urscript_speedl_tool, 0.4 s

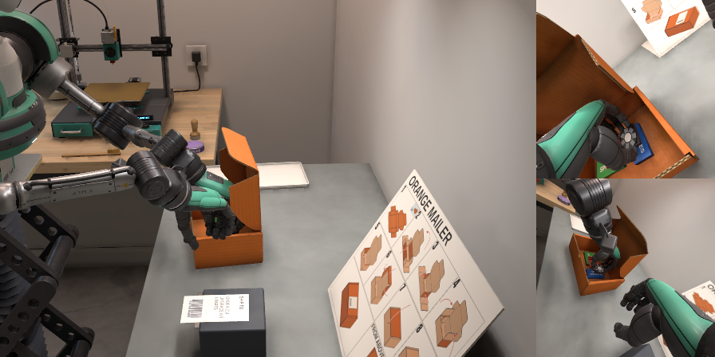R -125 571 993, 8 99 11, 62 -14 77, 30, tips 15 24 124, 21 69 126, 5 69 126, -13 70 121, -28 72 109. L -99 657 1184, 3 100 3, -99 3 -11, 35, tips 15 -21 124, 21 -70 126, 4 -71 126, -13 -65 122, -28 -66 109. Base. Camera 1571, 0 41 91, 100 1 0

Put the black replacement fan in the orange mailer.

speedl(in_tool([0.000, 0.000, 0.000, 0.00, 0.00, 0.00]), a=5) # right
rq_move(174) # right
set_thumb([0.000, 0.000, 0.000]) # right
set_index([0.000, 0.000, 0.000]) # right
set_middle([0.000, 0.000, 0.000]) # right
set_ring([0.000, 0.000, 0.000]) # right
set_little([0.000, 0.000, 0.000]) # right
speedl(in_tool([-0.001, -0.002, 0.047, 0.00, 0.00, 0.00]), a=5) # left
rq_move(201) # left
set_thumb([0.000, 0.000, 0.000]) # left
set_index([0.000, 0.000, 0.000]) # left
set_middle([0.000, 0.000, 0.000]) # left
set_ring([0.000, 0.000, 0.000]) # left
set_little([0.000, 0.000, 0.000]) # left
set_base([0.000, 0.000, 0.000])
